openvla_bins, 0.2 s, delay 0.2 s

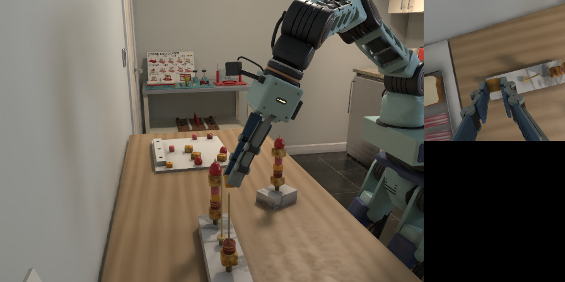R 43 55 657, -41 88 23, -14 -31 94, 21. Base. Camera 504, -1 -95 -31

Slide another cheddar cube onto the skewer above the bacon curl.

128 144 134 128 128 128 33 128 128 128
